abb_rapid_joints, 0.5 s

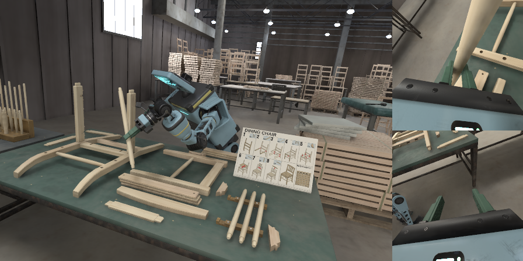R joints 0 55 84 52 109 -108 91, 221 -751 679, 75 44 -49, 51 -86 0, 68. L joints 103 40 -6 74 46 -86 134, 744 498 845, 76 -9 -65, -47 -76 -44, 20. Torso joints 149. Base. Camera 1007 1545 1182, -49 -83 -26, -87 49 8
T_ROB_R: MoveAbsJ [0.2,54.8,84.1,52.1,109.4,-108.0,90.5], vmax, fine, tool0;
T_ROB_R: g_MoveTo 67.7;
T_ROB_L: MoveAbsJ [103.1,40.3,-5.5,74.2,46.0,-86.2,133.7], vmax, fine, tool0;
T_ROB_L: g_MoveTo 19.9;
Set_torso [148.7];
Set_base [0.0,0.0,0.0];

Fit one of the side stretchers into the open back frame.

T_ROB_R: MoveAbsJ [0.1,54.8,84.2,52.1,109.4,-108.0,90.5], vmax, fine, tool0;
T_ROB_L: MoveAbsJ [105.0,29.8,-6.1,73.7,36.5,-79.2,156.9], vmax, fine, tool0;
T_ROB_L: g_MoveTo 0.0;
Set_base [-0.2,-0.1,0.0];
